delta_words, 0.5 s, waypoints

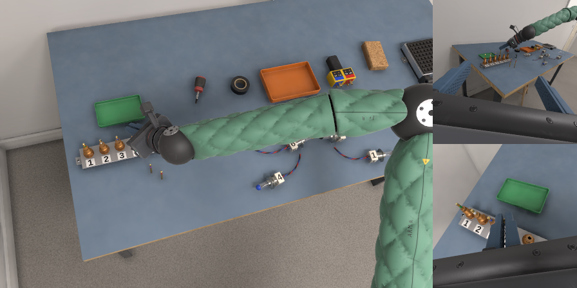R -120 880 409, -59 65 47, 62 0 78, 4. L -355 753 -84, 45 7 89, 89 5 -45, 110. Camera 998, 11 91 39, 99 -12 0

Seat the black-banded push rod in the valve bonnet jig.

R down 18 close 4 L near 1 tipaway 0
